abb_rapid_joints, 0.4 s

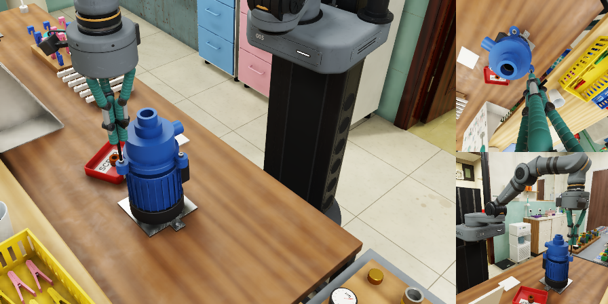R joints -19 17 45 50 -31 100 168, 677 68 222, 2 0 -100, 29 96 0, 4. Torso joints 751. Base. Camera 1048 639 732, -58 -50 -64, -66 75 1
MoveAbsJ [-18.8,16.6,45.5,50.2,-31.0,100.4,168.3], vmax, fine, tool0;
g_MoveTo 3.9;
Set_torso [751.4];
Set_base [0.0,0.0,0.0];

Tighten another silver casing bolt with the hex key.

MoveAbsJ [-17.0,14.4,45.4,49.1,-31.9,102.5,162.4], vmax, fine, tool0;
g_MoveTo 0.0;
Set_base [0.0,-0.1,0.0];
